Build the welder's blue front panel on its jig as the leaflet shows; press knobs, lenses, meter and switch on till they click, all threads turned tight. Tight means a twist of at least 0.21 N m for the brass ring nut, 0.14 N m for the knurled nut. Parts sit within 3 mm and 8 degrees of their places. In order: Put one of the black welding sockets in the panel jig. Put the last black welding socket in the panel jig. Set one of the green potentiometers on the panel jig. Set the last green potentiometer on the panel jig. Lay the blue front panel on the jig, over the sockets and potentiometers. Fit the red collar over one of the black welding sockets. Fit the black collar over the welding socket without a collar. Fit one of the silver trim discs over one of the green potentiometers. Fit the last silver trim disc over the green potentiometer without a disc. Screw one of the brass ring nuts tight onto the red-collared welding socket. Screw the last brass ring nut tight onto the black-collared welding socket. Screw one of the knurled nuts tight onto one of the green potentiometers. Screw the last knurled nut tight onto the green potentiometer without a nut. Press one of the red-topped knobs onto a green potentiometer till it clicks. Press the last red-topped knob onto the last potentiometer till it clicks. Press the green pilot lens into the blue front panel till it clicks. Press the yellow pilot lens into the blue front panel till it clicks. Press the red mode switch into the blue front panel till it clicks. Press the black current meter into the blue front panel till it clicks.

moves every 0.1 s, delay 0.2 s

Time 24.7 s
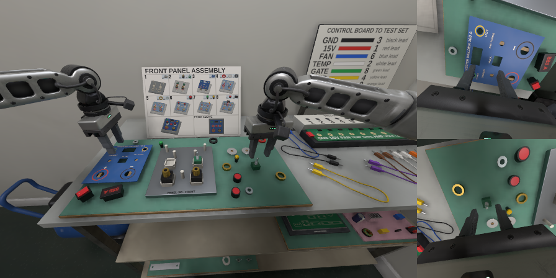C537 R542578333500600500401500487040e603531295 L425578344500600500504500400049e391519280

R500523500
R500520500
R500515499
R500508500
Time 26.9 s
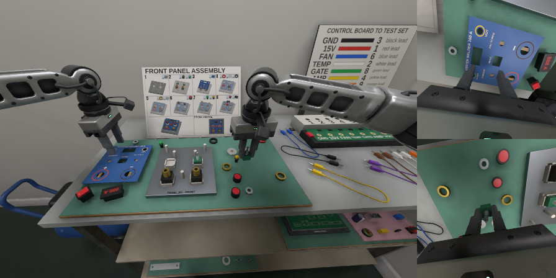C537 R530577333500600500401500487023e594529301 L425578344500600500504500400049e391519280

R446489499500503500500
R446491499
R445495499501502501500
R445499499501502501500
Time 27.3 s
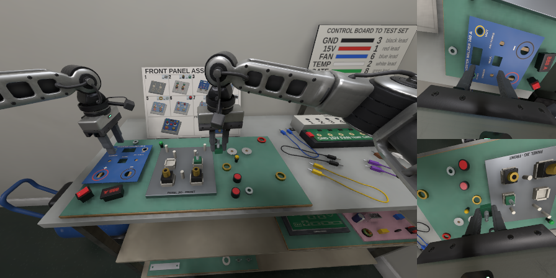C537 R507570332501600499400501491023e574525308 L425578344500600500504500400049e391519280

R447506499501502500500
R451512500501502500500
R462520500500502501500
R475524500500501501500
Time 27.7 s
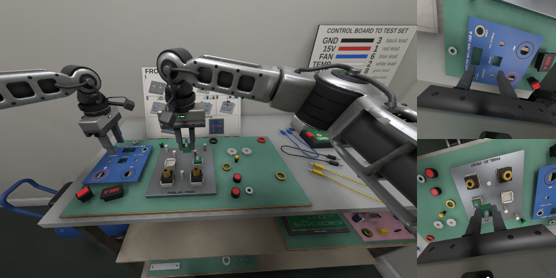C537 R484569332501600500400501493023e551524310 L425578344500600500504500400049e391519280

R487521501
R495514500
R499507500
hold
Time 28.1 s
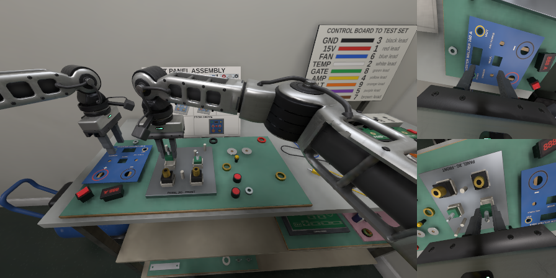C537 R471578332500600500400500495023e539528308 L425578344500600500504500400049e391519280

hold
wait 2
R500501500
R500503500
R500505500
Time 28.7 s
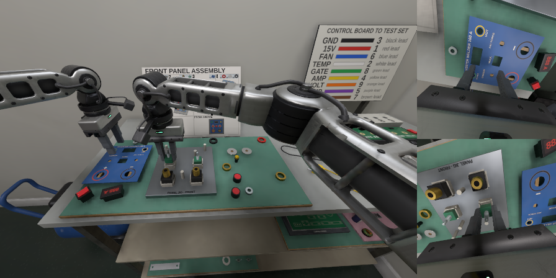C537 R471580332500600500400500495023e539529308 L425578344500600500504500400049e391519280

R500505500
R500505500
R500505501
R500505501
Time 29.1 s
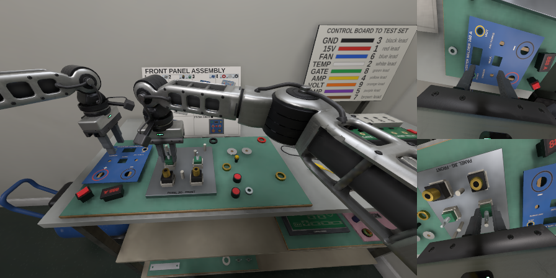C537 R471581332500600500400500495023e539530308 L425578344500600500504500400049e391519280

R500503500
hold
hold
R500501500500501500510 L505509501
L509518501
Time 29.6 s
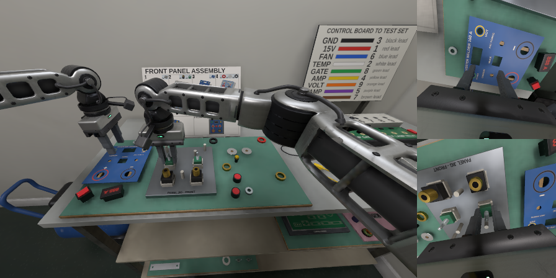C537 R471583332500600500400500495023e539531308 L425578344500600500504500400049e391519280

R500501500500500500500 L509523502
L507522501
L504518501
L501514500
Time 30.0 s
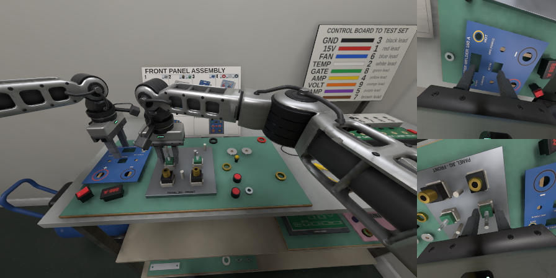C537 R471583332500600500400500496033e539531308 L427584344500600500504500400049e392521282

L500507500
hold
L500500500
L500500500500500500473
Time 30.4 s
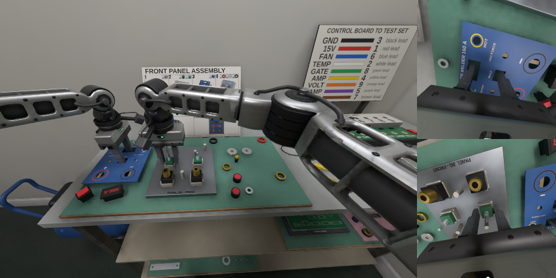C537 R471584332500600500400500496033e539531308 L428590344500600500504500400049e393524283

hold
hold
hold
hold
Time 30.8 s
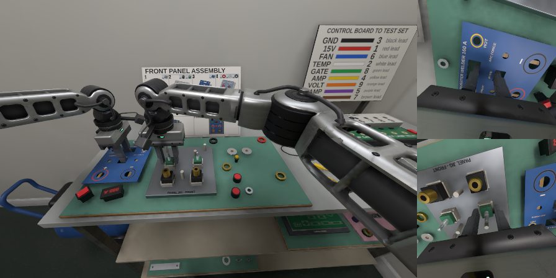C537 R471583332500600500400500496033e539531308 L428590344500600500504500400031e393524283

hold
R500490500
R500480500
R500474500
R503474501 L500498500
R516477507500501500500 L500491500
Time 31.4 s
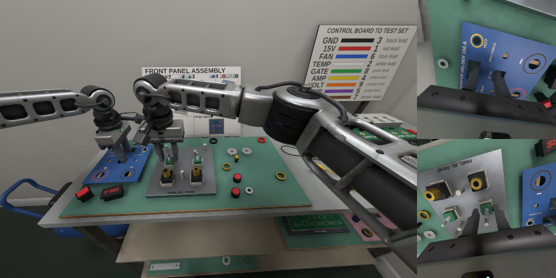C537 R471579332500600500400500496033e539529308 L428590344500600500504500400031e393524283

R531483514500503500504 L502481500
R542488519500504500500 L513472499
R547492521500504500505 L525467498
R549496521500504500500 L536470496e515483510
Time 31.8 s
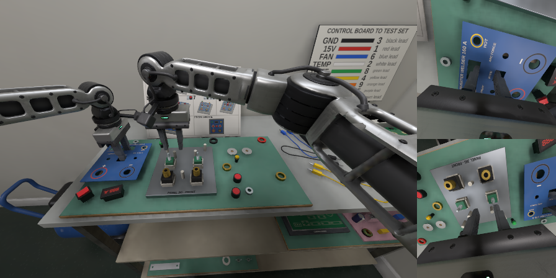C537 R478570335500600500400500498035e545524309 L429587344500600500504500400031e393522282

R549499521500505500500 L543476495e519483512
R549500522499505499500e535498497 L547482495
R549501522499505499505 L548487495
R549502522500504500500 L549491495
